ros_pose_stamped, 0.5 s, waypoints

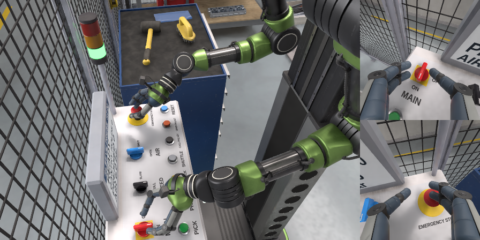R 441 -163 1026, 77 -12 -63, -16 -99 0, 36, tips 0 -27 145, 12 26 146, -12 26 146. L 419 240 1013, 75 27 -60, 34 -94 0, 36, tips 0 27 146, 12 -26 146, -12 -26 146. Camera 375 541 1734, -9 -66 -75, -99 15 -1
right_pose: {position: {x: 0.4409, y: -0.1634, z: 1.0261}, orientation: {x: 0.899, y: -0.073, z: 0.430, w: 0.033}}
right_gripper: {position: 0.0362}
right_thumb: {thumb_x: 0.0000, thumb_y: -0.0274, thumb_z: 0.1454}
right_index: {index_x: 0.0115, index_y: 0.0259, index_z: 0.1463}
right_middle: {middle_x: -0.0115, middle_y: 0.0258, middle_z: 0.1459}
left_pose: {position: {x: 0.4194, y: 0.2404, z: 1.0134}, orientation: {x: -0.881, y: -0.155, z: -0.439, w: 0.078}}
left_gripper: {position: 0.0362}
left_thumb: {thumb_x: 0.0000, thumb_y: 0.0273, thumb_z: 0.1457}
left_index: {index_x: 0.0115, index_y: -0.0261, index_z: 0.1463}
left_middle: {middle_x: -0.0115, middle_y: -0.0261, middle_z: 0.1463}

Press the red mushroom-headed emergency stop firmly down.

right_pose: {position: {x: 0.4399, y: -0.1631, z: 1.0066}, orientation: {x: 0.900, y: -0.073, z: 0.429, w: 0.032}}
right_gripper: {position: 0.0372}
right_thumb: {thumb_x: 0.0000, thumb_y: -0.0280, thumb_z: 0.1457}
right_index: {index_x: 0.0115, index_y: 0.0269, index_z: 0.1468}
right_middle: {middle_x: -0.0115, middle_y: 0.0269, middle_z: 0.1468}
left_pose: {position: {x: 0.4259, y: 0.2414, z: 0.9984}, orientation: {x: -0.881, y: -0.158, z: -0.438, w: 0.080}}
left_gripper: {position: 0.0368}
left_thumb: {thumb_x: 0.0000, thumb_y: 0.0275, thumb_z: 0.1458}
left_index: {index_x: 0.0115, index_y: -0.0269, index_z: 0.1468}
left_middle: {middle_x: -0.0115, middle_y: -0.0269, middle_z: 0.1468}
